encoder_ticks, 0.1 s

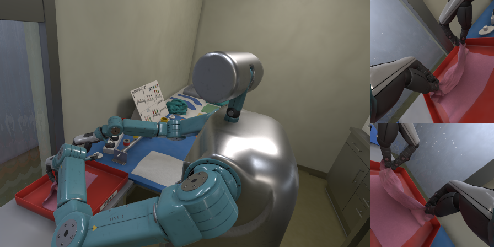R joints 54 23 -51 74 38 -45 15, 644 -111 109, 23 11 -97, 87 42 26, 0, tips 14 39 125, 22 50 125, 4 49 127. L joints 55 13 -55 78 21 -64 37, 609 42 110, 13 -4 -99, -96 26 -13, 0, tips 14 -39 125, 21 -49 125, 4 -48 125. Torso joints 382. Base. Camera 47 558 724, 19 -89 -41, -94 -28 17
2662,2308,1462,2891,2475,1533,2218,0,14,39,125,22,50,125,4,49,127,2674,2195,1421,2935,2293,1324,2469,0,14,-39,125,21,-49,125,4,-48,125,382,0,0,2048

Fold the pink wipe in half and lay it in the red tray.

2662,2296,1471,2891,2425,1516,2264,0,20,75,108,19,30,115,5,36,119,2688,2199,1425,2909,2318,1358,2430,0,19,-74,108,18,-26,114,5,-38,119,382,0,0,2048
